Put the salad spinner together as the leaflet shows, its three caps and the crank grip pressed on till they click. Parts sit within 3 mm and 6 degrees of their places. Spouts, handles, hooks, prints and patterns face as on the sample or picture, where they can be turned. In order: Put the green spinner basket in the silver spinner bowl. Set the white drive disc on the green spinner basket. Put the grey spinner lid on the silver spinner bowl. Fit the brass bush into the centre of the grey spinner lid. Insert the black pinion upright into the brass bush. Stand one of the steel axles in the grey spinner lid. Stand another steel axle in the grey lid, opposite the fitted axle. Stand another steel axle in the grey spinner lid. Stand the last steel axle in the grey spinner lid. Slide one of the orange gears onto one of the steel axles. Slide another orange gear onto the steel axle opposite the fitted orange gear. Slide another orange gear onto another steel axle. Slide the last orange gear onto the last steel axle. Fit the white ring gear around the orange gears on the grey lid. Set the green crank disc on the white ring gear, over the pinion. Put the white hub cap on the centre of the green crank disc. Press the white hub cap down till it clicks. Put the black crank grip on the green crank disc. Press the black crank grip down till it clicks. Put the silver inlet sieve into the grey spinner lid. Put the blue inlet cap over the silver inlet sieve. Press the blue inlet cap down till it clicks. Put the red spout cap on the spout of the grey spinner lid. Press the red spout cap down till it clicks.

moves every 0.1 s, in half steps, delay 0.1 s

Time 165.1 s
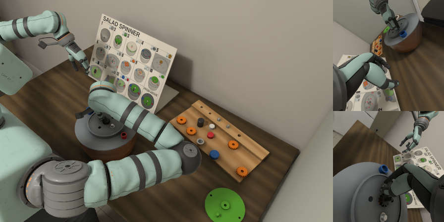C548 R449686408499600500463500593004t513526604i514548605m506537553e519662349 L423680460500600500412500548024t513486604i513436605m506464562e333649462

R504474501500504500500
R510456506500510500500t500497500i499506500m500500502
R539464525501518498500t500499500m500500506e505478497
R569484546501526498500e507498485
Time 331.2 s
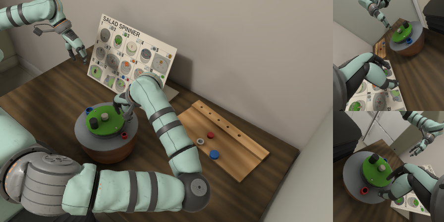C548 R475673397499600500428499570024t513514604i513565605m506537562e520652320 L423666460500600500412500548024t513486604i513436605m506464562e334637459

R600526507500534497500
R597530507498534499500
R597536507501534498500
R595542505501534498500
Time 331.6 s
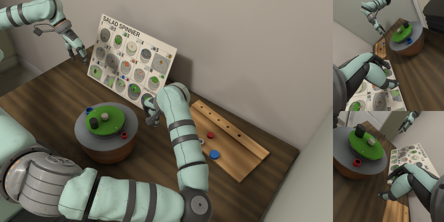C548 R494679398499600500446500584025t513513604i513565606m506537562e520654311 L423666460500600500412500548024t513486604i513436605m506464562e334637459

R593546506501534498500
R590550509500534497500
R590550509500534497500e488530505
R589552507501534498500 L498498499
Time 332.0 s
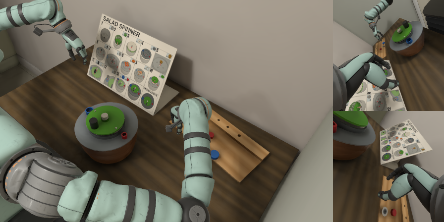C548 R518691400499600500472500596025t513513604i513565606m506537562e519658307 L423666460500600500412500548024t513486604i513436605m506464562e334637459

R586552508501534498500
R581554507500534497500
R561552505500530497500
R534546503501522498500
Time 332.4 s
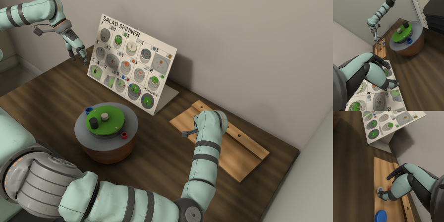C548 R537703402499600500497500600025t513513604i513565606m506537562e517663309 L423666460500600500412500548024t513486604i513436605m506464562e334636459

R511526502501512498500
hold
hold
hold
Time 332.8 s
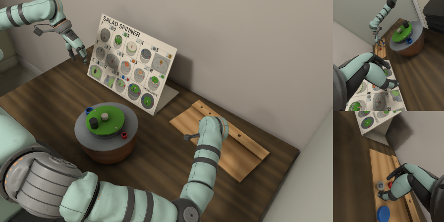C548 R540708402500600501505499600025t513513604i513565606m506537562e515666310 L423666460500600500412500548024t513486604i513436605m506464562e334636459

hold
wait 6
R502514507
R503528515
R501530511
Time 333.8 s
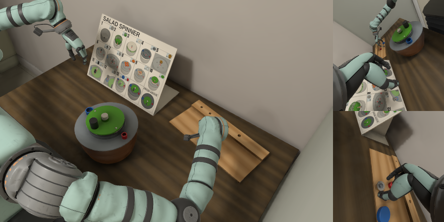C548 R540710403500600501505499600025t513513604i513565606m506537562e515667311 L423666460500600500412500548024t513486604i513436605m506464562e334636459

R500524503
R498512499
hold
hold
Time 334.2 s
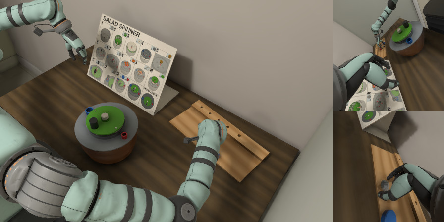C548 R541716405500600500505500600025t513513604i513565606m506537562e513669313 L423666460500600500412500548024t513486604i513436605m506464562e334636459

Rt500503500i500497500
Rt500505500i500495500
Rt500505500i500495500
Rt500504500i500494500
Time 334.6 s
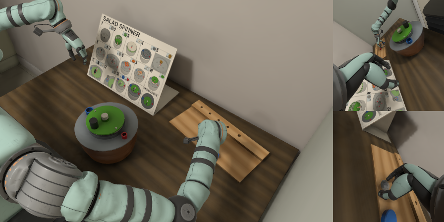C548 R541716404500600501505499600020t513516604i513562606m506537562e513670313 L423666460500600500412500548024t513486604i513436605m506464562e334636459

Rt500504500i500494500
Ri500494500
Rt500499500i500498499
Rt500502500i500497499m500499499
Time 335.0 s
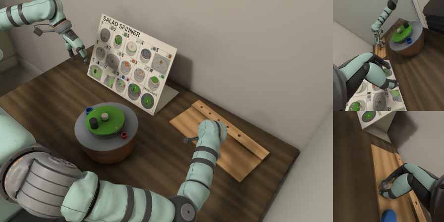C548 R541716404500600501505499600016t513519604i513557606m506537562e513670313 L423666460500600500412500548024t513486604i513436605m506464562e334636459

Rt500504499i500496499m500499498
hold
hold
Rt500502500m500500499
